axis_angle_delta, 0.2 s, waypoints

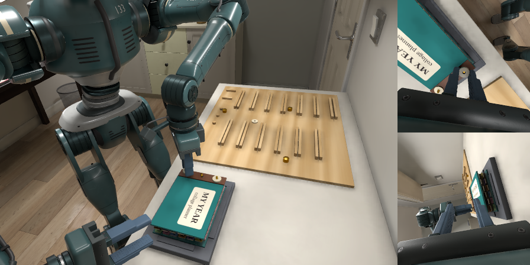R 557 -209 105, 7 99 -14, 5 -14 -99, 40. L 453 -16 71, 0 0 -100, -89 46 -1, 19. Base. Camera 863 -327 521, -63 54 -56, 68 73 -6

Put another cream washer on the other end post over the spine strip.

right position: 0.0 0.1 0.0; rotation: 0.98 0.18 0.05 0.6
left position: 0.0 0.0 -0.3; gripper: 0.0
base: 0.0 0.1 0.0
